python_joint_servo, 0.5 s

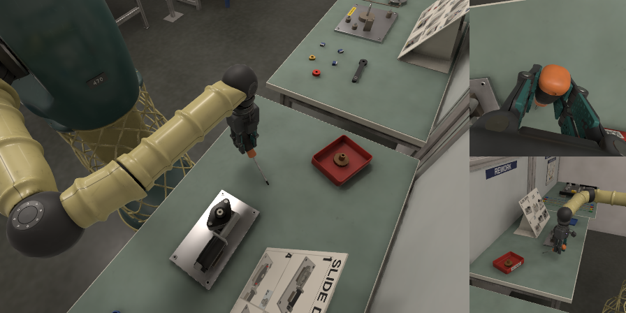R joints 84 10 91 103 84 91 -74, 599 208 93, 1 0 -100, 22 98 0, 31. Torso joints 704. Camera 960 -134 746, -44 36 -83, 71 70 -8
arm.servo_j([1.467, 0.168, 1.585, 1.795, 1.458, 1.592, -1.294])
arm.gripper.move(0.031)
torso.move(0.704)

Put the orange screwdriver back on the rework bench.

arm.servo_j([1.398, 0.152, 1.519, 1.820, 1.377, 1.541, -1.241])
arm.gripper.move(0.027)
